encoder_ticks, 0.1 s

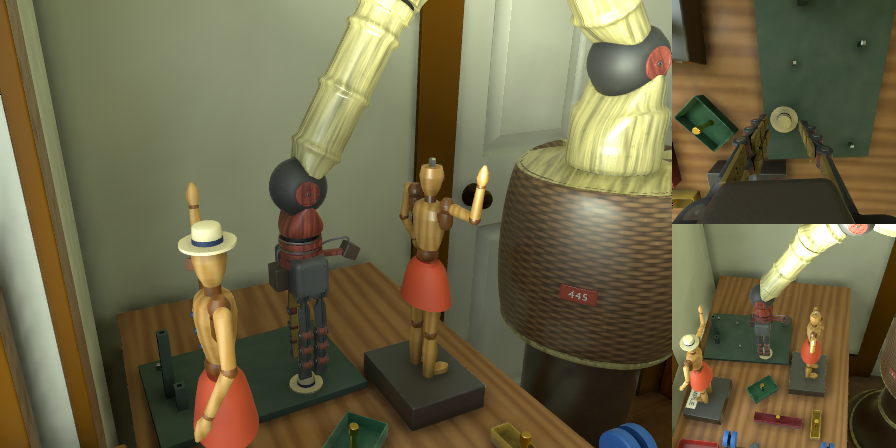R joints 34 38 37 75 0 29 -4, 537 -343 71, 0 0 -100, -51 -86 0, 49. Torso joints 362. Base. Camera 1137 104 577, -79 -50 -36, -54 84 -1
2438,2477,2468,2906,2052,2383,2004,49,362,0,0,2048

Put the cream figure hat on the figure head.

2438,2487,2471,2901,2053,2376,2004,49,362,0,0,2048
